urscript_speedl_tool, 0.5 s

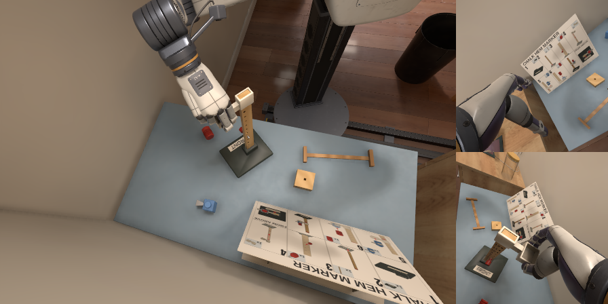R -79 470 267, 1 100 0, 57 0 -82, 38, tips 16 19 124, 24 72 125, 7 72 125, -10 43 56, -22 42 51. L 417 436 179, 0 100 0, 37 0 93, 96, tips 15 12 123, 21 -106 124, 4 -106 125, -13 -107 122, -28 -104 102. Base. Camera 1576, -12 93 35, 99 13 0

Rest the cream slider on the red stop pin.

speedl(in_tool([-0.002, 0.000, 0.159, 0.00, 0.00, 0.00]), a=5) # right
rq_move(195) # right
set_thumb([0.000, 0.000, 0.000]) # right
set_index([0.000, 0.000, 0.000]) # right
set_middle([0.000, 0.000, 0.000]) # right
set_ring([0.000, 0.000, 0.000]) # right
set_little([0.000, 0.000, 0.000]) # right
speedl(in_tool([0.000, 0.000, 0.000, 0.00, 0.00, 0.00]), a=5) # left
rq_move(0) # left
set_thumb([0.000, 0.000, 0.000]) # left
set_index([0.000, 0.000, 0.000]) # left
set_middle([0.000, 0.000, 0.000]) # left
set_ring([0.000, 0.000, 0.000]) # left
set_little([0.000, 0.000, 0.000]) # left
set_base([0.000, 0.000, 0.000])
